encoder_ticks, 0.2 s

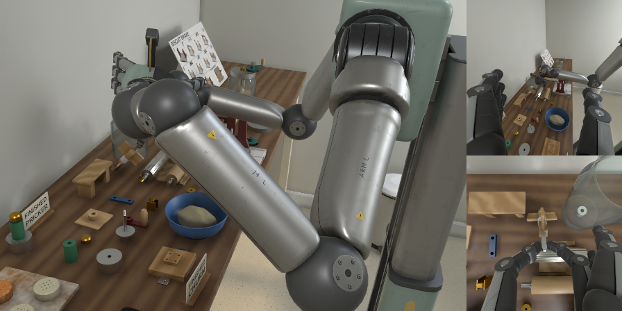R joints 19 -1 -3 86 9 -76 81, 680 -222 121, 48 -1 -88, 6 -100 5, 4, tips 0 -12 144, 23 83 143, 0 10 146, -23 82 143. L joints -2 54 30 125 -65 38 148, 439 225 504, 29 -95 -13, -95 -27 -11, 126, tips 0 76 145, 23 -74 147, 0 -74 147, -23 -74 147. Torso joints 927. Base. Camera 114 1001 792, 19 -86 -47, -97 -25 6
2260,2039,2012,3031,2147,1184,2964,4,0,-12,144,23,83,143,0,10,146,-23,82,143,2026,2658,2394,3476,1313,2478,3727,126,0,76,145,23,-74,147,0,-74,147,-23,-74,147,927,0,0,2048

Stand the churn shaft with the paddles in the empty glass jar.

2268,2033,2021,3051,2148,1169,2963,0,0,-7,142,23,82,143,0,3,143,-23,82,143,2027,2658,2393,3475,1313,2478,3727,126,0,76,145,23,-74,147,0,-74,147,-23,-74,147,927,0,0,2048
